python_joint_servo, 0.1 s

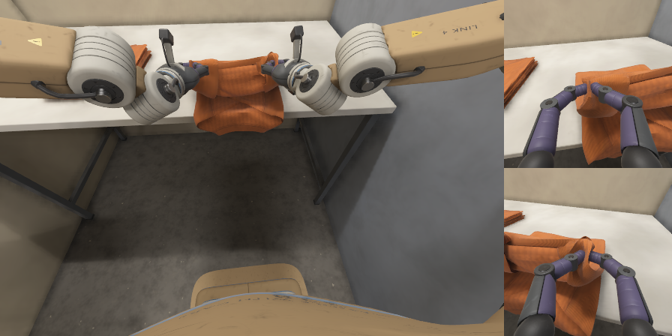R joints 113 23 -115 104 -33 -58 -127, 631 -126 931, 96 14 -25, 15 -99 1, 0, tips 0 -11 144, 0 6 143. L joints 115 16 -115 101 -40 -58 -117, 632 99 935, 96 -13 -25, -14 -99 -1, 0, tips 0 11 143, 0 -5 142. Torso joints 327. Base. Head -6 54. Camera 117 -8 1185, 57 -6 -82, -10 -99 0
right.servo_j([1.977, 0.408, -2.008, 1.820, -0.570, -1.010, -2.219])
right.gripper.move(0.000)
right.move_thumb(0.000, -0.011, 0.144)
right.move_index(0.000, 0.006, 0.143)
left.servo_j([2.004, 0.281, -2.014, 1.756, -0.703, -1.006, -2.046])
left.gripper.move(0.000)
left.move_thumb(0.000, 0.011, 0.143)
left.move_index(0.000, -0.005, 0.142)
torso.move(0.327)
base.move(0.000, 0.000, 0.000)
head.move(-0.101, 0.951)

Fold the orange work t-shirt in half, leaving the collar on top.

right.servo_j([1.989, 0.383, -2.139, 1.843, -0.355, -1.125, -2.294])
right.move_thumb(0.000, 0.018, 0.126)
right.move_index(0.000, -0.032, 0.114)
left.servo_j([1.990, 0.258, -2.085, 1.768, -0.599, -1.131, -2.066])
left.move_thumb(0.000, -0.017, 0.126)
left.move_index(0.000, 0.030, 0.116)
head.move(-0.101, 0.948)
